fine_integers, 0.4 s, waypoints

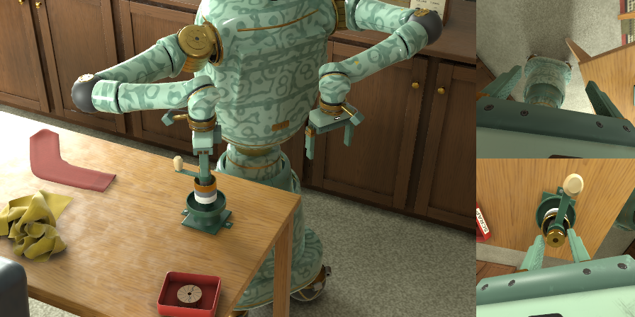R 351 -346 174, 1 0 -100, -89 45 -1, 40. L 397 1 139, -1 0 -100, 0 -100 0, 110. Camera 1687 -980 1268, -71 39 -59, 49 87 -1
35107,-34555,17380,-16362,26720,-26,3971,39722,88,13899,-31372,-7,133,11000

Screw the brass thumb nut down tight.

35141,-34570,17338,-16296,26756,-29,1672,39718,93,13898,-31372,-6,130,11000
